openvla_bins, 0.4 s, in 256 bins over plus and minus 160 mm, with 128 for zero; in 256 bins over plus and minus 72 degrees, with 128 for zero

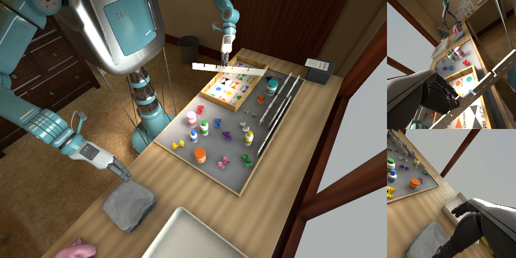R -260 130 608, 7 59 81, 89 32 -31, 96, tips 15 -12 123, 21 106 124, 4 106 125. L 168 -357 1013, 8 62 78, 14 -78 61, 0, tips 15 -39 124, 22 -53 126, 5 -55 126. Base. Camera 763, -7 -59 -81

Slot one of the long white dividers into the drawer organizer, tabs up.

128 128 128 128 128 128 255 128 128 128 128 128 128 128 128 128 138 133 124 124 98 87 1 128 128 128 128 128 128 128 128 128 128 128 128
